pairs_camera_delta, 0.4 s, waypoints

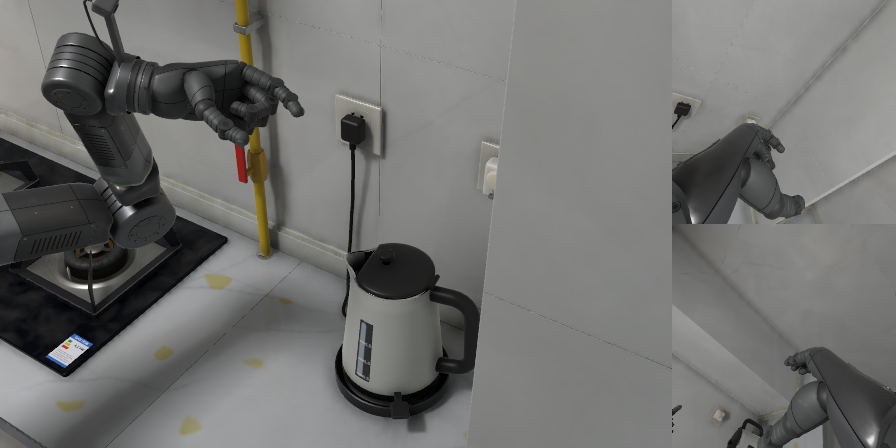R -347 198 706, 66 -38 65, 75 36 -56, 96, tips 15 -12 123, 21 106 124, 4 106 125, -13 107 122, -28 104 102. L -74 -111 944, 71 58 -40, -68 44 -58, 45, tips 15 -5 124, 15 -86 125, 6 -44 74, -10 -41 67, -21 -39 60. Camera 1047, -2 -78 -62

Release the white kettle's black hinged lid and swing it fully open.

R: position x=+0 y=+0 z=+0 rotation rx=+0.1 ry=+0.0 rz=-0.1 | L: position x=+37 y=+27 z=+84 rotation rx=+2.6 ry=-6.1 rz=-0.2 grip=-29 thumb thumb_x=+1 thumb_y=-26 thumb_z=-3 index index_x=+2 index_y=+26 index_z=-3 middle middle_x=+0 middle_y=+0 middle_z=-3 ring ring_x=+0 ring_y=+0 ring_z=-3 little little_x=+0 little_y=+0 little_z=-2
